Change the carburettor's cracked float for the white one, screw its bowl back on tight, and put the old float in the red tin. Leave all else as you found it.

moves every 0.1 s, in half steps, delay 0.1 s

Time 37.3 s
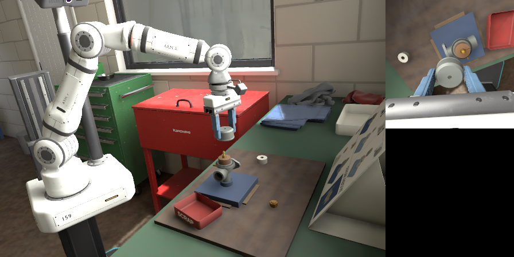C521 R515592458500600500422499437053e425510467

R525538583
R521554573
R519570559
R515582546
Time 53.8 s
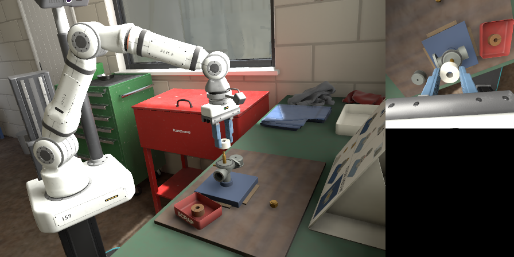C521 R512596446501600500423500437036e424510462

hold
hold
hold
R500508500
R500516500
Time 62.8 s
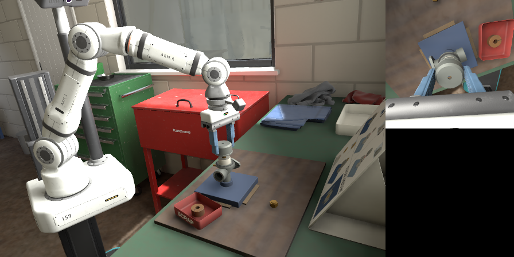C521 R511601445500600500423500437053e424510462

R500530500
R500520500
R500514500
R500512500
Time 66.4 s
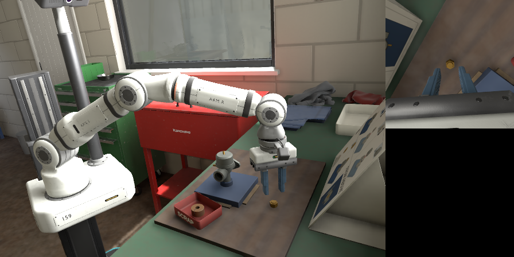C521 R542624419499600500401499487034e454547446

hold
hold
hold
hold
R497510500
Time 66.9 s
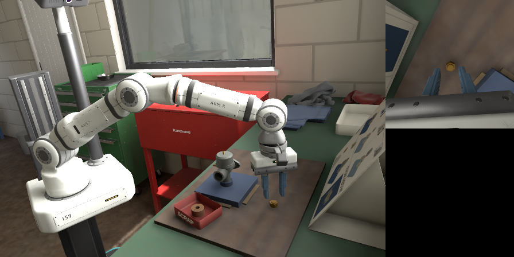C521 R542626419500600500400500491034e455548446

R496524498
R497532500
R499530501
R500522500
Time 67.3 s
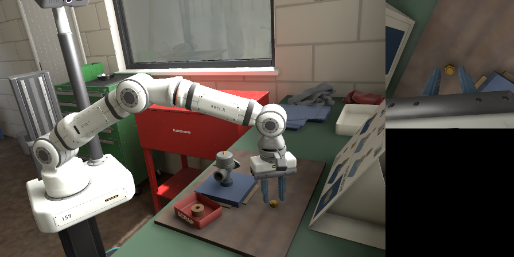C521 R541630419500600500400499491034e455549445

R500516500
hold
hold
R500498500501500499466
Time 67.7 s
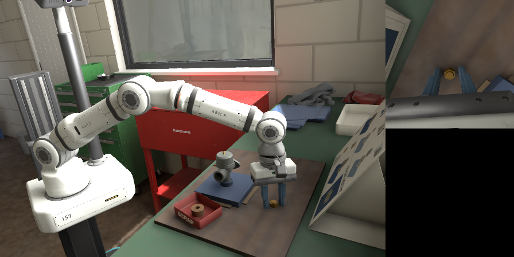C521 R541634419499600500400499491034e455550445

hold
R500500500500500500500
hold
hold
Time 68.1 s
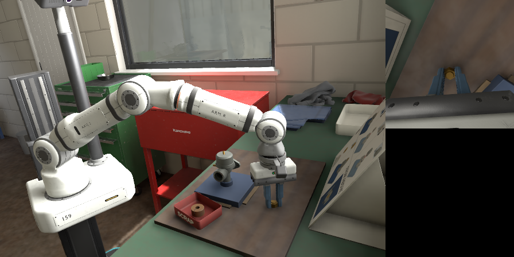C521 R541634419500600500400500491019e455550445

hold
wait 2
R500488500
R500474500
R499450501500494500500
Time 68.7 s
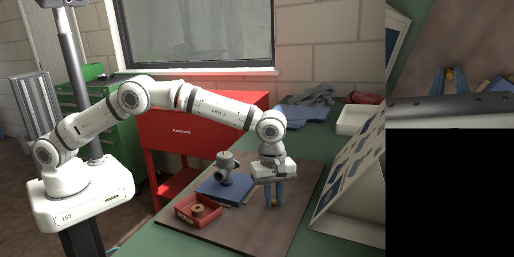C521 R541632419500600500400500491018e455550445

R496430504500488500500
R490410510500480500500
R480402516500476500500
R469402526500476500500
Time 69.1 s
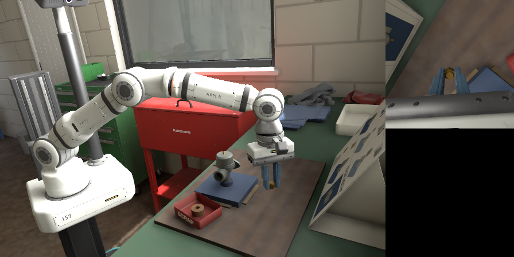C521 R540616420500600500402500479018e452544446

R459410538500476500500
R446426550499474501500
R434444558500474503500
R427464565501474501500
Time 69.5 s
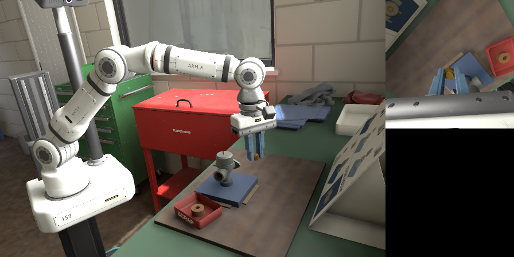C521 R530599429500600499408500461018e442528452

R427482565501476501500
R436496560500476500500
R449508548500476500500
R465516530501478501500
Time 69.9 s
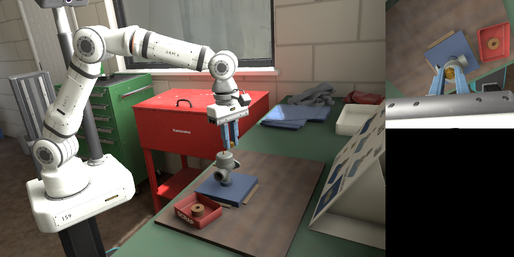C521 R515596442501600500417500445018e428513460

R481518518501484501500
R491512508500492500500
hold
hold
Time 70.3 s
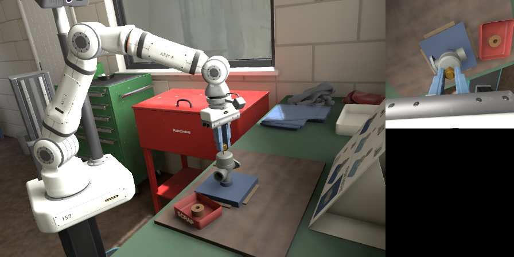C521 R511599446500600500422500437018e424510462

hold
hold
hold
R500506500
R501512501
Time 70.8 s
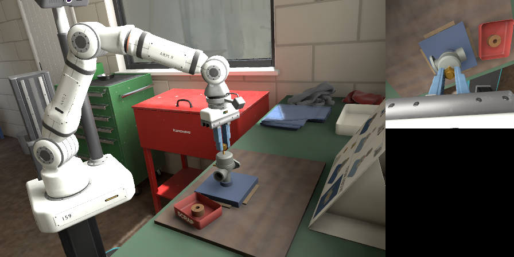C521 R511599445500600500422500437018e424510462

R501514501
R500510500
R499508499
R500508500
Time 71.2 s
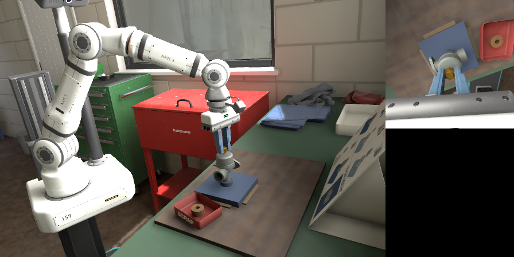C521 R511601446500600500422500437018e425511462

hold
hold
R501504499500542500500
R501504499500588500500
R501502499500610500500
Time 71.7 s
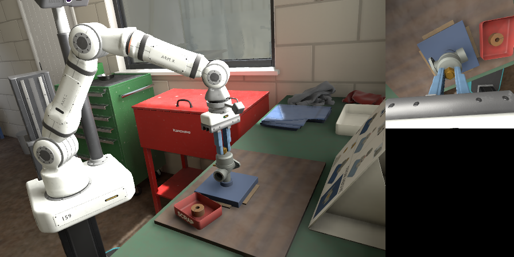C521 R511602446500600500415500447018e425511462

R501502499500616500500
R500502500501620499500
R500502500500620497500
R500502500500620500500
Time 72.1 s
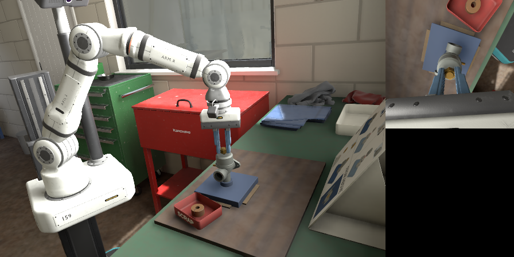C521 R511602446500600500404500528018e425511462

R500502500500620500500
R500502500499620499500
R500502500501620499500
R500502500501618499500
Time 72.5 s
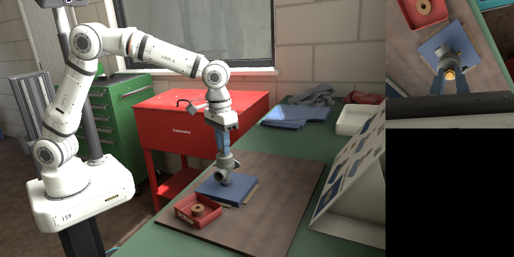C521 R511602446500600500462500592018e425511462

R501502499499618499500
R501502499499620499500
R501500499500620497500
R501500499501618499500
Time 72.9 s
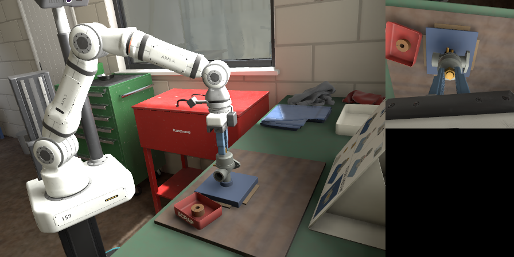C521 R511602446500600500548500588018e425511462

R501500499500618500500
R501500499499620499500
R501500499500620497500
R501500499500618497500
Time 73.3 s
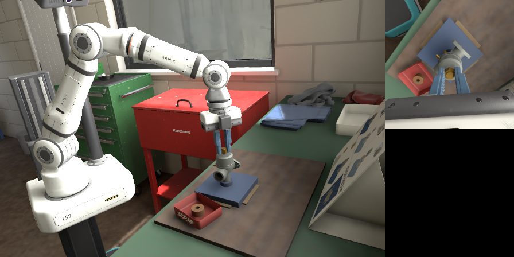C521 R511602446500600500598500518018e425511462

R501500499499618499500
R501500499499620499500
R501500499500618497500
R501500499499612499500
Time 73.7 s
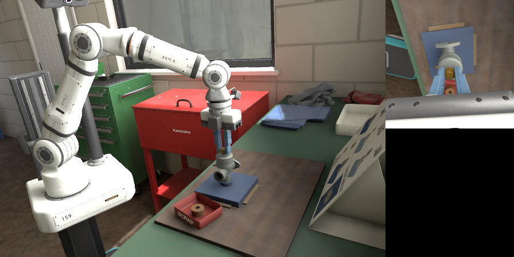C521 R511602446500600500576500435018e425511462

R501500499499600499511
R501500499499562499500
R500500500500524500500
R500500500500504500500
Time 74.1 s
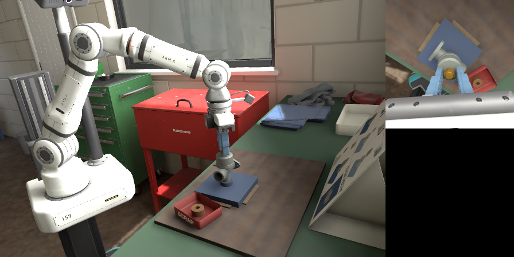C521 R512602446500600500518500402030e425511462

R500500500500492500500
R500500500500456500500
R500498500500416500500
R500498500500392500500
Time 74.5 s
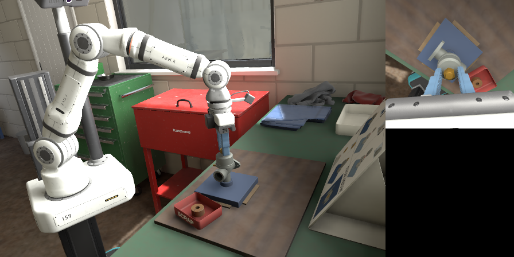C521 R512602446500600500529500404029e425511462

R500500500500384500500
R499500501500382500500
R499500501499382501500
R500500500499380501500
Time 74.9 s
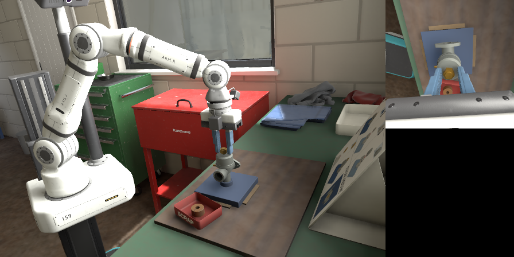C521 R512602446500600500590500457029e425511462

R500500500500380500500
R499500499501382501500
R499498499499382501500
R500500500499380501500
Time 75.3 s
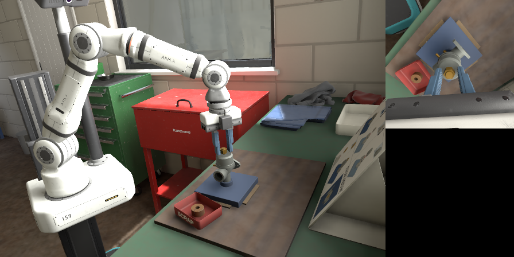C521 R511602446500600500590500544029e425511462

R499500501500380500500
R500500500501382501500
R500500500499382501500
R500500500499382501500
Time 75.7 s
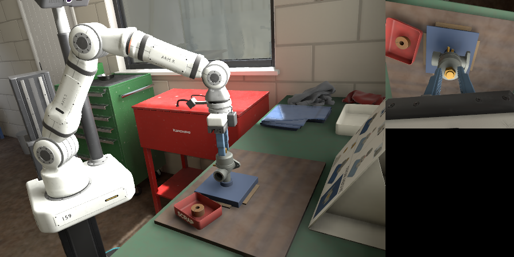C521 R511602446500600500523500597029e425511462

R499498501500382500500
R500500500500380500500
R500500500499380501500
R500500500499382501500
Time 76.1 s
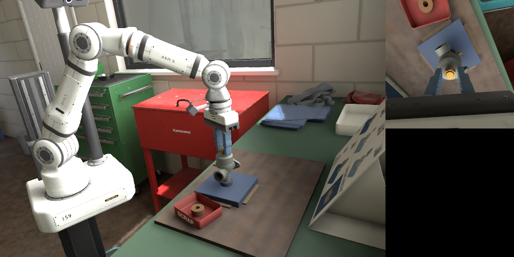C521 R511602446500600500439500579029e425511462

R500500500500382500500
R500500500500382500500
R500500500499382501500
R500500500499386501500
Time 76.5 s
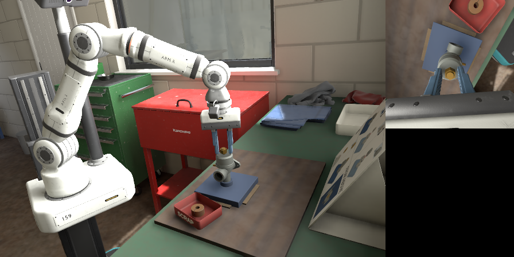C521 R511602446500600500400500502029e425511462

R500500500500398500471
R500498500500438500500
hold
R500500500
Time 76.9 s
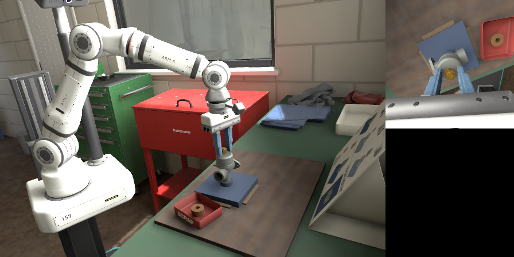C521 R511602446500600500422500438026e425511462

R500500500500500500500
hold
hold
hold
R500500500500544500500
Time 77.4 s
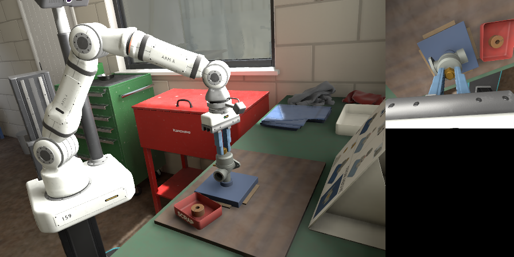C521 R511602446500600500423500437019e425511462

R500500500500588500500
R500500500501610499500
R500500500501616499500
R501500501500618500500
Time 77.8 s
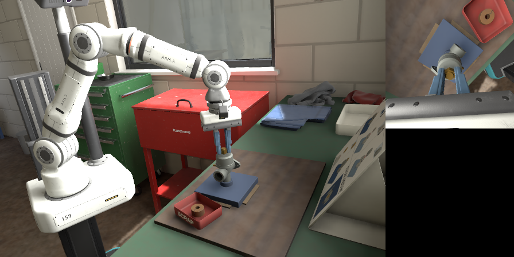C521 R511602445500600500400500496019e425511462

R501500501500618500500
R501500501500618497500
R501500501500620497500
R503500500501620499500
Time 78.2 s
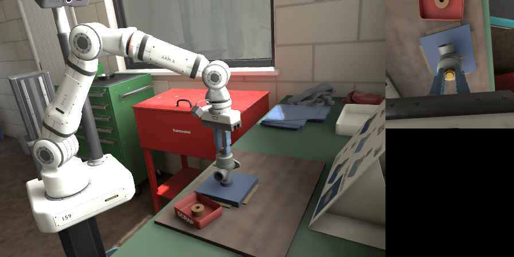C521 R511602446500600500433500575018e425511462

R503500500501618499500
R503500500500618497500
R503500500499620499500
R503500500499620499500
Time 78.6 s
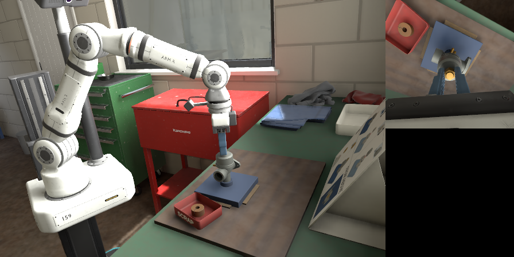C521 R511602446500600500516500599018e425511462

R503500497500618497500
R503500497500618497500
R503500497499620499500
R503500497499620499500
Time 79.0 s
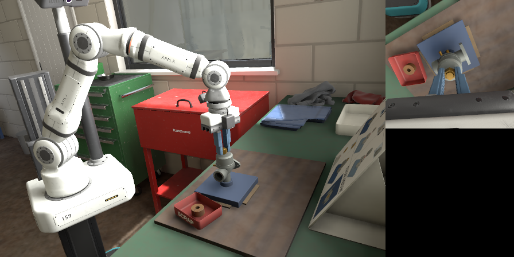C521 R511602446500600501587500550018e425511462

R503500497499618499500
R502500496499618499500
R500500497499620499500
R500500497499620499500
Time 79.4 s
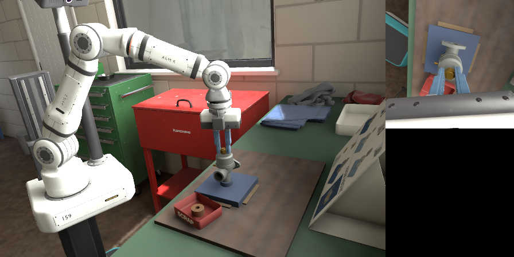C521 R511602446500600500593501464018e425511462

R500500497499618499500
R500500497499614499500
R500500497499600499511
R499500499499562499500
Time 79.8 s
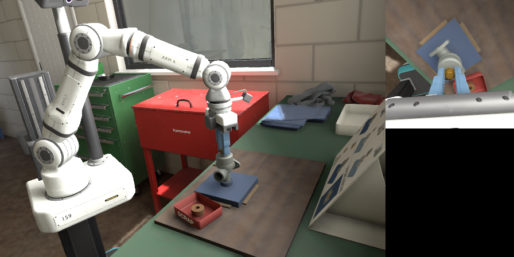C521 R511602446500600500533501406018e425511462

hold
R500500500
R500500500500492500500
R500500500500456500500
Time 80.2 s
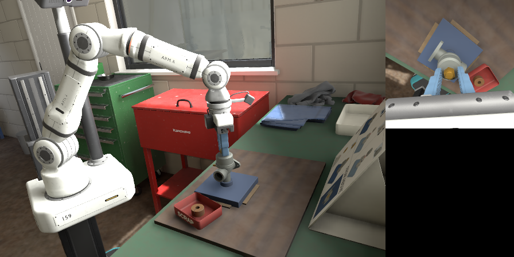C521 R511602446500600500517500401029e425511462

R500500500500416500500
R500500500500394500500
R500500500499386501500
R500498500499382501500
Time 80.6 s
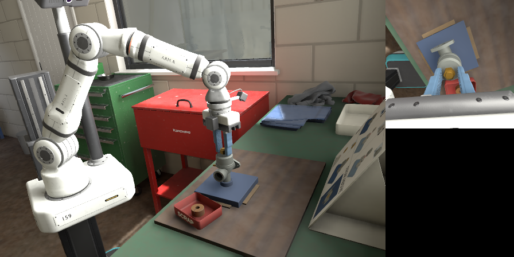C521 R511602445500600500571500430029e425511462

R500498500500380500500
R500500500500380500500
R500500500500382500500
R500500500500382503500
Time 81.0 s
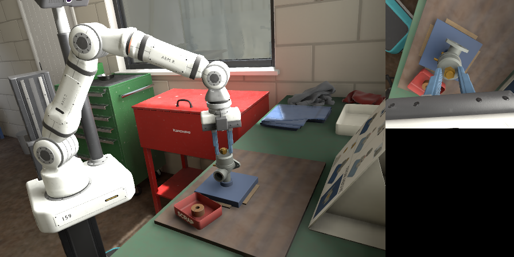C521 R511602446501600500599499512029e425511462

R500500500499380501500
R500500500500380500500
R499498501500382500500
R500498500499382501500
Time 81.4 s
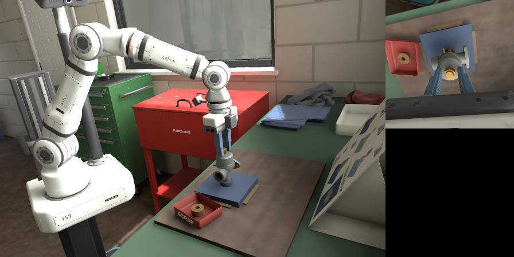C521 R511602446500600500553500585029e425511462

R500500500499380501500
R500500500499380501500
R500500500499382501500
R500500500500382500500
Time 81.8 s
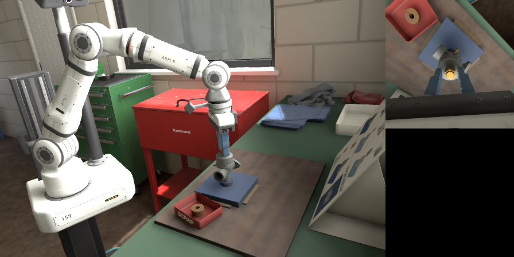C521 R511602445500600500468500595029e425511462

R500500500501382501500
R499500499499382501500
R500500500499380501500
R499498501500380500500
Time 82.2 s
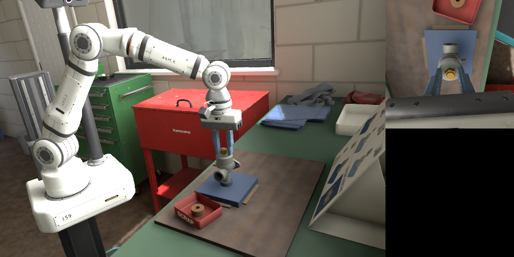C521 R511602445500600500406500535029e425511462

R500500500500382500500
R500500500500388500500
R500500500499400501471
R500500500500438500500
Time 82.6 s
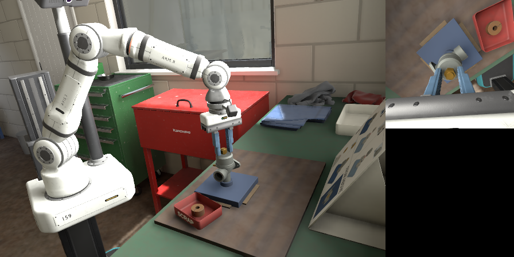C521 R511602446500600500412500452029e425511462

R500500500500478500500
hold
hold
hold
hold
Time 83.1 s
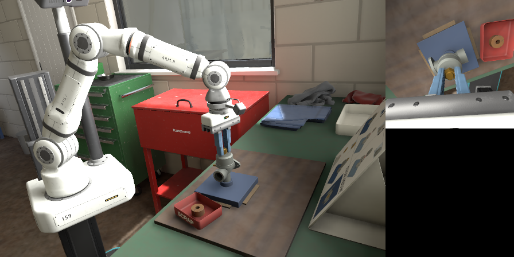C521 R511602446500600500422500437018e425511462

hold
R500498500500544500500
R500500500500588500500
R500500500500608500500
R500498500500614500500
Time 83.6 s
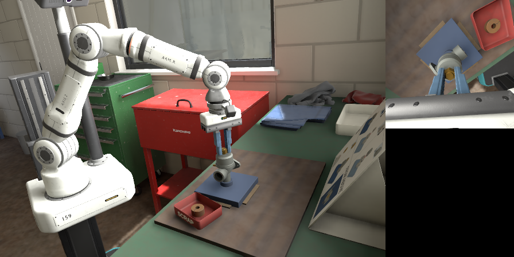C521 R511602445500600500403500474018e425511462

R501500501499618499500
R501500501500620497500
R501500501501620499500
R501500501501620499500
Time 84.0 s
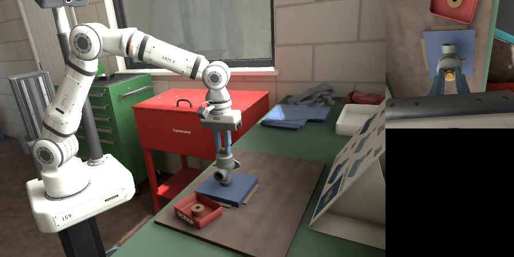C521 R511602445500600500419500558018e425511462

R503500500500618497500
R503498500500618497500
R503498500500620497500
R503498500500620497500
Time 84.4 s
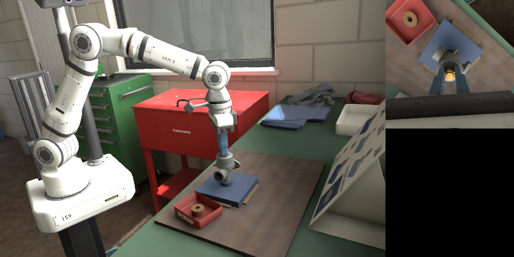C521 R511602446499600500494500600018e425511462

R503500500500618497500
R504500499499618499500
R503500497499620499500
R503500497499620499500
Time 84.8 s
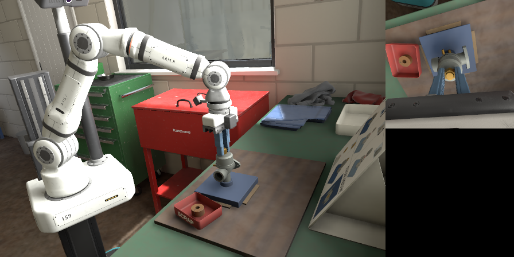C521 R511603446499600500574500568018e425511462

R503500497499618499500
R503498497499618499500
R502498496499620499500
R500500497499620499500
